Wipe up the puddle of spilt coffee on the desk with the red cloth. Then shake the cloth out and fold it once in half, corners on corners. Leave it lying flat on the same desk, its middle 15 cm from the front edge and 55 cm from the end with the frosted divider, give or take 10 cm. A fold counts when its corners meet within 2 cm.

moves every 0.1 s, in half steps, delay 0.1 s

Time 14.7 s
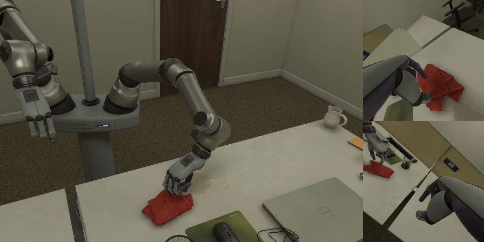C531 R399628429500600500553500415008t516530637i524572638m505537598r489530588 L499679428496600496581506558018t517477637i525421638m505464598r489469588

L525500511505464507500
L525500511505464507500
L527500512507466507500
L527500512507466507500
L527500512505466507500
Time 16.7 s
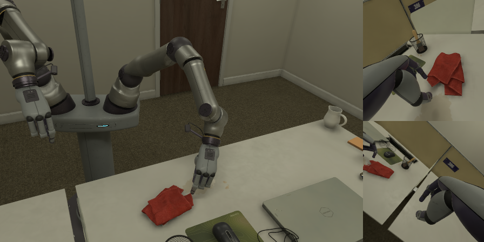C531 R399628429500600500553500415008t516530637i524572638m505537598r489530588 L513682438480598497500503600018t517477637i525421638m506464598r489469588

L488538496
L495534491
L497526490
L499516492
hold
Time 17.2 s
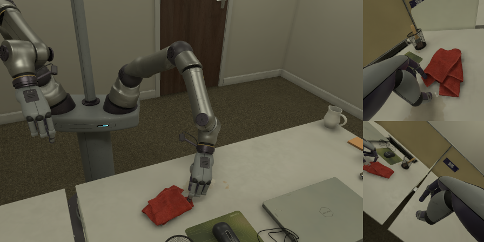C531 R399628429500600500553500415008t516530637i524572638m506537598r489530588 L510691436480598495497504600018t517477637i525421638m505464598r489469588

hold
hold
L500504500
L500506500
hold
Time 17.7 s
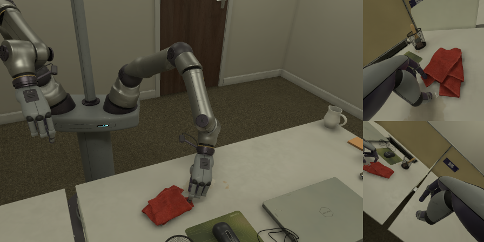C531 R399628429500600500553500415008t516530637i524572638m505537598r489530588 L510691436480598496497504600018t517477637i525421638m505464598r489469588

hold
L498502498492498501500t499495500i499505500
L498500498484498502500
L498498498480496501500
L500500500478496499500t500497500i500503500
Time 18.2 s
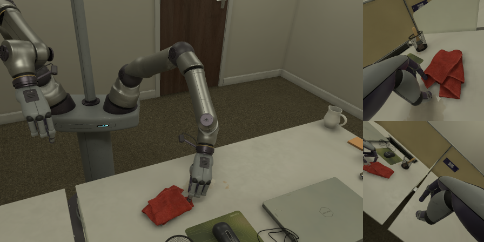C531 R399628429500600500553500415008t516530637i524572638m506537598r489530588 L510691435479597488496511599013t516474637i525426638m506464598r489469588

L500500502478496499500t501488498i499512497m500501497r500501497
L502500502482496500500t501479495i498521493m500502495r500502495
L502500500488498500500t499501501i500497501m500500501r500500501
Lt499509502i501489503m500499503
L500500500
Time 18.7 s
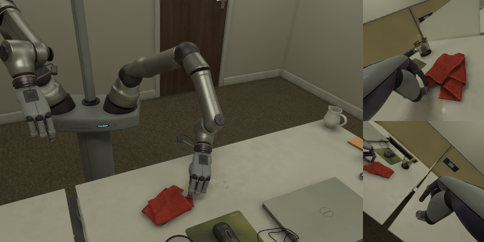C531 R399628429500600500553500415008t516530637i524572638m506537598r489530588 L510690435481594473493526596000t517464636i524435636m506465596r489470586

hold
L500500500
L500500500498500500500t500503500
L499502504490498501500
L499502508482496500500t500503501
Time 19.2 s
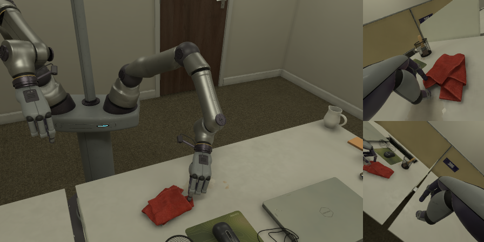C531 R399628429500600500553500415008t516530637i524572638m505537598r489530588 L510690435481594472493527596008t516470636i524427638m505464598r489469588

L503502508478496499500
L503502505482496500500
L502504502490498501500
hold
L500506500t499503500
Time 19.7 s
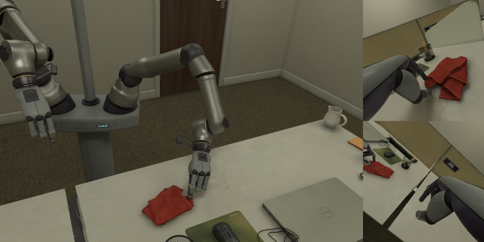C531 R399628429500600500553500415008t516530637i524572638m506537598r489530588 L510689436482589458490541591008t518470637i524427638m505464598r489469588

Lt499504500
Lt499498500i500503500
L499504496t499497500i500505500
L497504492
L497502492t499497500i499505500
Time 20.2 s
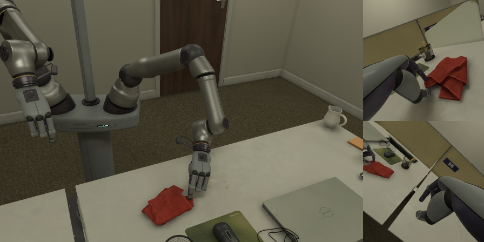C531 R399628429500600500553500415008t516530637i524572638m505537598r489530588 L510690435482589458490540591003t517467636i524431638m506464598r489469588

L497500492i500505500
L497500492502500500500t500498500i500505500
L497498490508502501500t500497500i500505500
L497496490512502500500t500497500i500505500
L497496490512502500500t500497500i500505500
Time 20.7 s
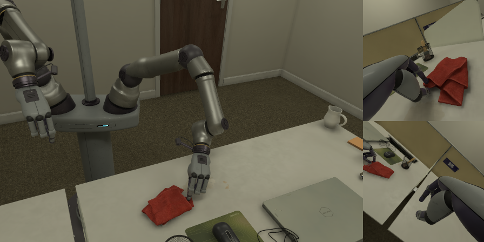C531 R399628429500600500553500415008t516530637i524572638m505537598r489530588 L509690433481590462491537592000t517464636i523438638m506464599r489469588

L497496490512502500500t500496500i500505500
L499498490512502500500t500496500i500505499
L501496492510502499500t500495500i500505499
L501498494t500494500i500505499
hold
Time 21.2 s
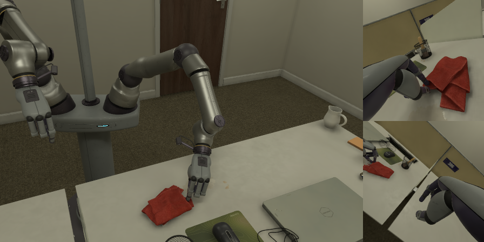C531 R399628429500600500553500415008t516530637i524572638m505537598r489530588 L509689431481594472493527596000t517462637i523445638m506463599r489469588

L500500500502500500500t500492499
L498500500t499491499
Lt500490499
Lt500491497i500506498r500500499
Lt500484495i499513495m500502495r500501496
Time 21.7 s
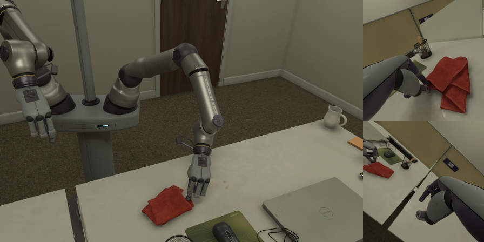C531 R399628429500600500553500415008t516530637i524572638m506537598r489530588 L509689431480594473492526596000t517460639i523445638m505463600r489469588

Lt501478492i498519491r500502495
L500492500m500502495r500501495
L500482500m500502495r500501495
L498474498508504503500m500502495r500501495
L499470494515510506500m500502495r500501495
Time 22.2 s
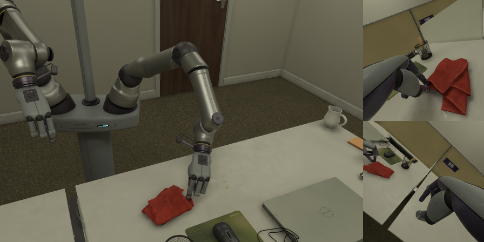C531 R399628429500600500553500415008t516530637i524572638m505537598r489530588 L509687431480594473493526596000t517460638i523446638m505463597r489471581

L502464488521512509500m500502495r500501495
L501464490525514509500m500502495r500501495
L501476494520508505500m500502495r500501495
L502492498508502501500m500502495r500500495
Lm500502495
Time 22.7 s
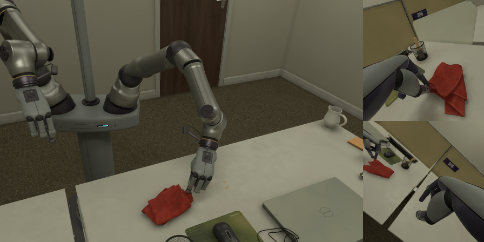C531 R399628429500600500553500415008t516530637i524572638m505537598r489530588 L509679430472596492501509600000t517460638i523446638m506464594r489473573

Lm500502495
Lm500502495
L499502504498498500500t501479492i499517492m500501496
L502510512490496497500t500489496i499506497m500500499r500500505
L503516521482494496500t500504498i501489500m500499503r500499512
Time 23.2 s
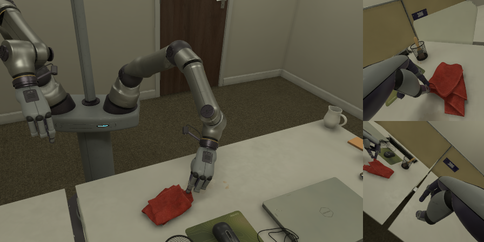C531 R399628429500600500553500415008t516530637i524572638m506537598r489530588 L509679430473596490500510599000t517460638i523446638m506466591r489472571

L503518525478492495500t499513499i502480501m500499506r500499513
L505518525479492493500t499515499i502479500m500499506r500498510
L505520523481494493500t499511500i501488500m500498504r500498507
L504516519482494496500t500503500i500497500m500499502r500498504
L503508510488496498500
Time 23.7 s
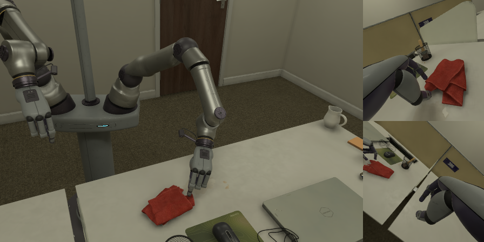C531 R399628429500600500553500415008t516530637i524572638m506537598r489530588 L510685436480593469494530595013t516473637i525424638m506464598r489470588

hold
hold
hold
L502502500496508499500t500495500i500505500
L504504501492514501500t500496499i500504499
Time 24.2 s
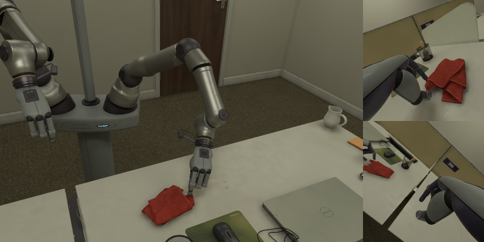C531 R399628429500600500553500415008t516530637i524572638m505537598r489530588 L510685436480592467496533594010t517472637i524426638m505464598r489469588

L506508499490522503500t500491498i499509497m500501497r500501497
L508508499485528504500t500499500i500501500m500500501r500499500
L508510499483528504500t500496499i499505499m500500499r500500499
L508510499483528504500t501492498i499509498m500502495r500501495
L506510499486526502500t500501501i500498501m500500501r500500501
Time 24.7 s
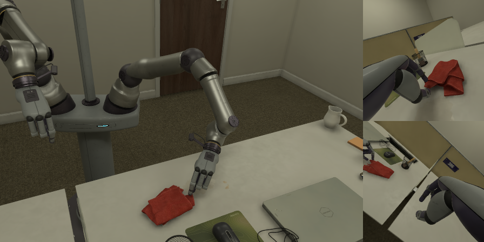C531 R399628429500600500553500415008t516530637i524572638m505537598r489530588 L512687436469587462514544589000t517465636i524433637m505464597r489469587

L504512499490520503500t500500501i500499501m500500501r500500501
L499512494t499505502i500493502m500499503r500499504
L495510491498502500500
L493504489
L494502487500500500500
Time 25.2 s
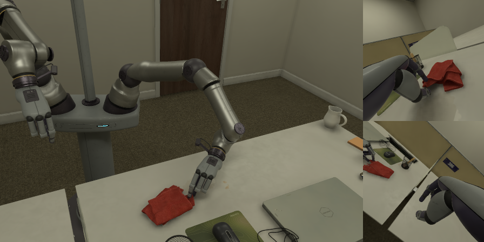C531 R399628429500600500553500415008t516530637i524572638m505537598r489530588 L511689435464584460524550583003t516467637i524431638m506464598r489469588

L493500489t500501500
L495500493
L499500496
hold
hold
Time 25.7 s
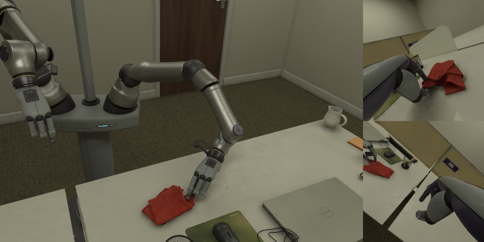C531 R399628429500600500553500415008t516530637i524572638m505537598r489530588 L510689432464584460524550583004t517467637i524430638m506464598r489469588

hold
Lt500495500i500505500
hold
L498500500t500495500i500505500
Lt500495500i500505500
